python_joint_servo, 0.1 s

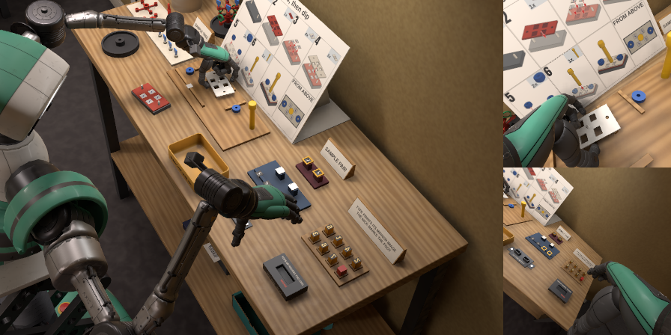R joints -49 77 108 112 95 -99 10, 363 -472 262, 0 0 -100, 100 0 0, 96, tips 15 -12 123, 21 106 124, 4 106 125, -13 107 122, -28 104 102. L joints 108 35 -106 69 96 -43 23, 699 141 16, -5 -17 -98, -97 26 1, 41, tips 15 -9 117, 15 -85 118, 7 -43 74, -10 -40 66, -21 -39 59. Torso joints 179. Base. Camera -129 -1064 1292, 41 52 -75, 79 -61 1
right.servo_j([-0.857, 1.348, 1.881, 1.952, 1.665, -1.720, 0.170])
right.gripper.move(0.096)
right.move_thumb(0.015, -0.012, 0.123)
right.move_index(0.021, 0.106, 0.124)
right.move_middle(0.004, 0.106, 0.125)
right.move_ring(-0.013, 0.107, 0.122)
right.move_little(-0.028, 0.104, 0.102)
left.servo_j([1.893, 0.609, -1.844, 1.201, 1.671, -0.759, 0.395])
left.gripper.move(0.041)
left.move_thumb(0.015, -0.009, 0.117)
left.move_index(0.015, -0.085, 0.118)
left.move_middle(0.007, -0.043, 0.074)
left.move_ring(-0.010, -0.040, 0.066)
left.move_little(-0.021, -0.039, 0.059)
torso.move(0.179)
base.move(0.000, 0.000, 0.000)

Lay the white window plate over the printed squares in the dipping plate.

right.servo_j([-0.858, 1.351, 1.881, 1.949, 1.664, -1.720, 0.170])
left.servo_j([1.889, 0.610, -1.847, 1.204, 1.667, -0.751, 0.397])
left.gripper.move(0.038)
left.move_thumb(0.014, -0.011, 0.114)
left.move_index(0.015, -0.082, 0.114)
left.move_middle(0.007, -0.043, 0.075)
